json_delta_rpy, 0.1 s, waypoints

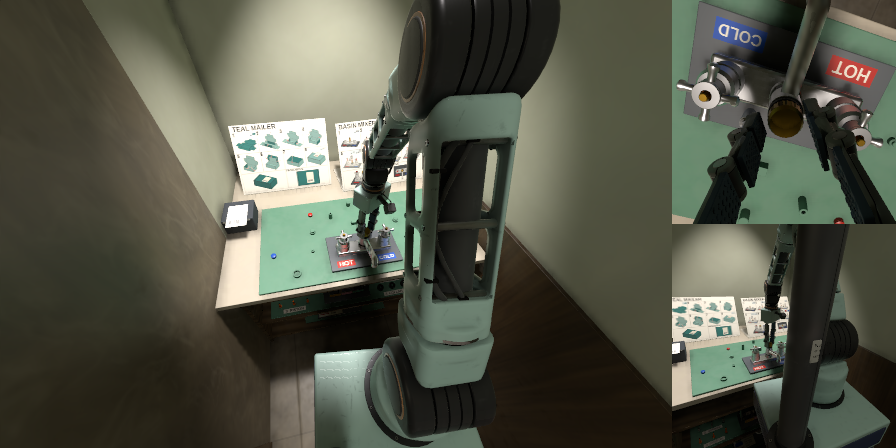R 471 -9 136, 0 0 -100, -63 77 0, 40. Base. Camera -2 129 713, 66 -5 -75, -7 -100 0

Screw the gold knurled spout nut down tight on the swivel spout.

{"arm": {"position": {"x": 0.1, "y": 1.1, "z": -0.1}, "rotation": {"roll": -0.2, "pitch": 0.4, "yaw": 28.1}}}
